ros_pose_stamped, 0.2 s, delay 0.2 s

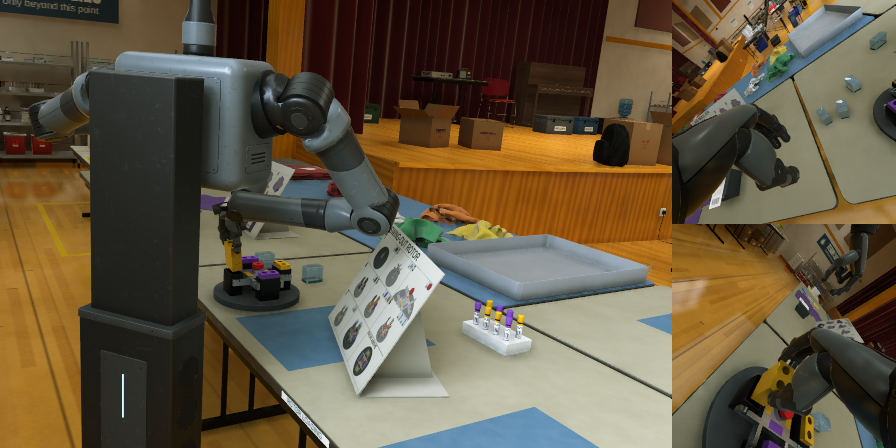R 396 105 963, 21 1 -98, 60 79 13, 44, tips 17 17 124, 26 78 125, 6 78 125, -14 43 57. L 591 361 1089, 0 0 -100, -89 46 0, 39, tips 17 -19 124, 26 -74 125, 6 -75 124, -13 -40 66. Base. Camera -1066 -732 1425, 91 34 -23, 37 -93 8
right_pose: {position: {x: 0.3958, y: 0.1053, z: 0.9631}, orientation: {x: 0.323, y: 0.941, z: 0.037, w: 0.097}}
right_gripper: {position: 0.0442}
right_thumb: {thumb_x: 0.0174, thumb_y: 0.0175, thumb_z: 0.1237}
right_index: {index_x: 0.0264, index_y: 0.0782, index_z: 0.1247}
right_middle: {middle_x: 0.0056, middle_y: 0.0781, middle_z: 0.1246}
right_ring: {ring_x: -0.0135, ring_y: 0.0425, ring_z: 0.0567}
left_pose: {position: {x: 0.5906, y: 0.3614, z: 1.0892}, orientation: {x: 0.518, y: -0.855, z: 0.000, w: 0.002}}
left_gripper: {position: 0.0389}
left_thumb: {thumb_x: 0.0167, thumb_y: -0.0192, thumb_z: 0.1235}
left_index: {index_x: 0.0260, index_y: -0.0745, index_z: 0.1248}
left_middle: {middle_x: 0.0056, middle_y: -0.0746, middle_z: 0.1244}
left_ring: {ring_x: -0.0131, ring_y: -0.0401, ring_z: 0.0662}
base: {forward: 0.0000, left: 0.0000, turn_left: 0.000}

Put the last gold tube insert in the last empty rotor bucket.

right_pose: {position: {x: 0.3926, y: 0.1057, z: 0.9563}, orientation: {x: 0.320, y: 0.941, z: 0.038, w: 0.098}}
right_gripper: {position: 0.0291}
right_thumb: {thumb_x: 0.0208, thumb_y: 0.0525, thumb_z: 0.1127}
right_index: {index_x: 0.0244, index_y: 0.0591, index_z: 0.1207}
right_middle: {middle_x: 0.0056, middle_y: 0.0604, middle_z: 0.1195}
right_ring: {ring_x: -0.0134, ring_y: 0.0426, ring_z: 0.0566}
left_pose: {position: {x: 0.5905, y: 0.3615, z: 1.0892}, orientation: {x: 0.518, y: -0.855, z: 0.000, w: 0.002}}
left_gripper: {position: 0.0390}
left_thumb: {thumb_x: 0.0166, thumb_y: -0.0194, thumb_z: 0.1235}
left_index: {index_x: 0.0259, index_y: -0.0744, index_z: 0.1248}
left_middle: {middle_x: 0.0056, middle_y: -0.0752, middle_z: 0.1244}
left_ring: {ring_x: -0.0134, ring_y: -0.0409, ring_z: 0.0655}
